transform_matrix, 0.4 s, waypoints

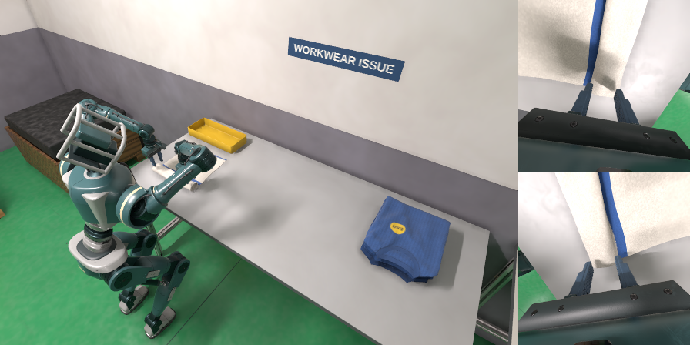R 400 -101 867, 3 -1 -100, 100 -2 3, 40. L 396 152 866, 6 0 -100, -100 0 -6, 40. Base. Camera -340 -1067 1923, 62 43 -66, 58 -82 0
right matrix: 0.016 0.999 0.032 0.400 1.000 -0.015 -0.010 -0.101 -0.009 0.032 -0.999 0.867; gripper: 0.040
left matrix: 0.005 -0.998 0.055 0.396 -1.000 -0.005 -0.005 0.152 0.005 -0.055 -0.998 0.866; gripper: 0.040
base: 0.000 0.000 0.000

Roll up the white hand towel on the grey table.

right matrix: 0.018 0.967 0.255 0.373 1.000 -0.014 -0.016 -0.102 -0.011 0.255 -0.967 0.865
left matrix: 0.003 -0.962 0.274 0.367 -1.000 -0.004 -0.001 0.151 0.002 -0.274 -0.962 0.864
base: 0.001 0.000 0.000
